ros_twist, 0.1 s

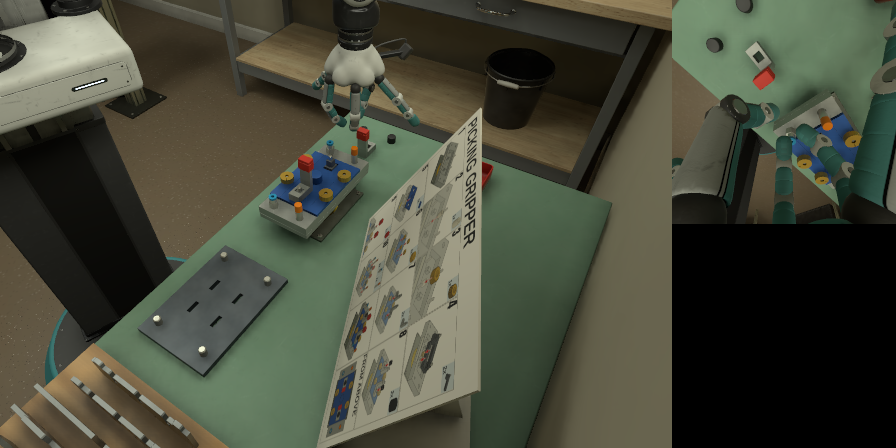R 354 534 123, -1 -1 -100, 35 -94 1, 26, tips 0 -21 146, 113 -37 129, 13 17 147, -12 17 146, -113 -37 129. Base. Camera 961 76 636, -56 38 -73, 58 82 -2

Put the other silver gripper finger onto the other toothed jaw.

twist: {linear: {x: -0.042, y: 0.101, z: -0.081}, angular: {x: 0.04, y: -0.03, z: 0.00}}
gripper: {position: 0.026}
thumb: {thumb_x: 0.000, thumb_y: 0.000, thumb_z: 0.000}
index: {index_x: 0.000, index_y: 0.000, index_z: 0.000}
middle: {middle_x: 0.000, middle_y: 0.000, middle_z: 0.000}
ring: {ring_x: 0.000, ring_y: 0.000, ring_z: 0.000}
little: {little_x: 0.000, little_y: 0.000, little_z: 0.000}
cmd_vel: {linear: {x: 0.000, y: 0.000}, angular: {z: 0.00}}
